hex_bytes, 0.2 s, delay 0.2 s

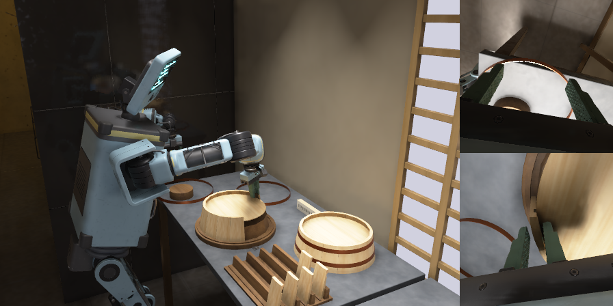R 99 765 1707, 11 99 12, -67 16 -73, 21. L -323 753 2154, 0 100 -2, 89 0 46, 88. Base. Camera 884, 0 32 95, 100 1 0

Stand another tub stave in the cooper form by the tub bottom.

9398A76E78057AF607D0380080080080080080032D800800800
